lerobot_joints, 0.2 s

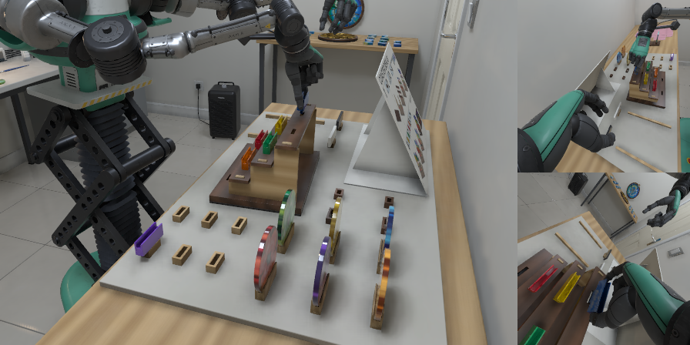R joints 79 6 -61 57 88 -74 -65, 571 88 204, 21 5 -98, -24 97 0, 44, tips 15 6 124, 15 85 125, 6 45 63, -10 43 56, -22 42 51. L joints 64 60 -21 65 97 -101 -26, 501 429 315, -22 -31 -92, -82 57 0, 40, tips 15 -19 125, 23 -74 125, 6 -74 125, -10 -40 66, -22 -39 59. Torso joints 288. Base. Camera 929 -804 501, -42 78 -46, 88 47 1
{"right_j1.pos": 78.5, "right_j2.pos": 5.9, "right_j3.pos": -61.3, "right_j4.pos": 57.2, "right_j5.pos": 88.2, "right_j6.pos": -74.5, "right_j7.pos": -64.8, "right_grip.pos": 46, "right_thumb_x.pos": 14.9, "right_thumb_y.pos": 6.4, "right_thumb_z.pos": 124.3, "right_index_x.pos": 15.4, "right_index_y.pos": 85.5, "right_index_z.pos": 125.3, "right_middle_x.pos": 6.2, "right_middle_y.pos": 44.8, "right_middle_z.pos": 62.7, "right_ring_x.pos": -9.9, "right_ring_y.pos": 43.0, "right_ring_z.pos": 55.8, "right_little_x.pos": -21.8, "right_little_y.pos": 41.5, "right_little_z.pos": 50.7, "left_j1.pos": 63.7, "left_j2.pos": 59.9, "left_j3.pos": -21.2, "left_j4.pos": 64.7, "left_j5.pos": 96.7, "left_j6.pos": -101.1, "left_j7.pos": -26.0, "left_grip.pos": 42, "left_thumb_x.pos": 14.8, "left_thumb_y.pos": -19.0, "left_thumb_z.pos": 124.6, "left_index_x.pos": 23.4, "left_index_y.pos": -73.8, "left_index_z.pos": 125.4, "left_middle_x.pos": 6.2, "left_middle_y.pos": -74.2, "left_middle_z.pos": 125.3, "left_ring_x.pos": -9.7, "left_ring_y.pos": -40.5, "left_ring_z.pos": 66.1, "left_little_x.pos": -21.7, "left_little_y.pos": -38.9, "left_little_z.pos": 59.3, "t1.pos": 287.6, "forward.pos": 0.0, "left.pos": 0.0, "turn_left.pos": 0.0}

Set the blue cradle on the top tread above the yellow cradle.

{"right_j1.pos": 78.1, "right_j2.pos": 6.1, "right_j3.pos": -61.2, "right_j4.pos": 57.3, "right_j5.pos": 88.2, "right_j6.pos": -74.0, "right_j7.pos": -65.2, "right_grip.pos": 30, "right_thumb_x.pos": 16.1, "right_thumb_y.pos": 28.3, "right_thumb_z.pos": 122.3, "right_index_x.pos": 17.0, "right_index_y.pos": 62.9, "right_index_z.pos": 123.1, "right_middle_x.pos": 6.2, "right_middle_y.pos": 44.8, "right_middle_z.pos": 62.7, "right_ring_x.pos": -10.1, "right_ring_y.pos": 43.2, "right_ring_z.pos": 55.7, "right_little_x.pos": -21.1, "right_little_y.pos": 40.8, "right_little_z.pos": 51.4, "left_j1.pos": 63.6, "left_j2.pos": 59.9, "left_j3.pos": -21.2, "left_j4.pos": 64.7, "left_j5.pos": 96.7, "left_j6.pos": -101.1, "left_j7.pos": -26.0, "left_grip.pos": 42, "left_thumb_x.pos": 14.7, "left_thumb_y.pos": -18.8, "left_thumb_z.pos": 124.6, "left_index_x.pos": 23.3, "left_index_y.pos": -73.8, "left_index_z.pos": 125.4, "left_middle_x.pos": 6.2, "left_middle_y.pos": -74.2, "left_middle_z.pos": 125.2, "left_ring_x.pos": -9.8, "left_ring_y.pos": -40.6, "left_ring_z.pos": 65.7, "left_little_x.pos": -21.5, "left_little_y.pos": -38.9, "left_little_z.pos": 59.3, "t1.pos": 287.6, "forward.pos": 0.0, "left.pos": 0.0, "turn_left.pos": 0.0}
